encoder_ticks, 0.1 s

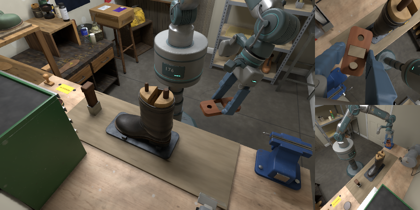R joints -33 38 75 -22 72 -81, 613 267 1206, 14 -33 -93, -86 -51 5, 57. Torso joints 329. Base. Camera 1098 219 1627, -66 -22 -72, -33 94 1
1678,2484,2896,1799,2863,1127,57,329,0,0,2048

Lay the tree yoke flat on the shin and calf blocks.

1718,2460,2876,1812,2930,1177,46,329,0,0,2048
